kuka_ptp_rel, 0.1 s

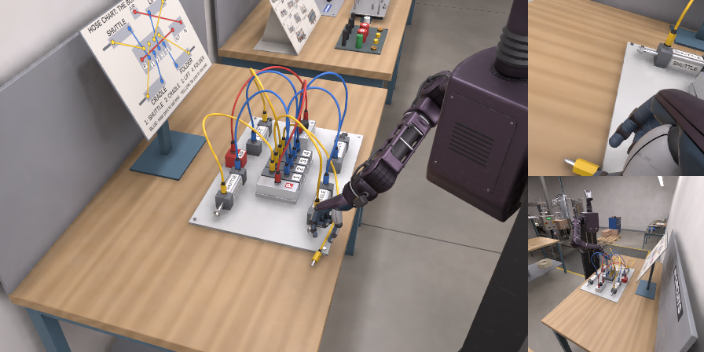R joints 53 26 -112 109 2 -49 111, 332 70 928, -19 38 -91, 95 32 -7, 15, tips 12 20 104, 13 59 105, 5 36 62, -9 34 55, -18 33 50. Torso joints 873. Base. Camera -232 754 1839, 58 -51 -64, -66 -75 -1

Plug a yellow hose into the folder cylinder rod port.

PTP_REL {A1 -0.43, A2 0.08, A3 0.12, A4 -1.00, A5 -0.33, A6 0.92, A7 -0.09}
GRIP(14.4)
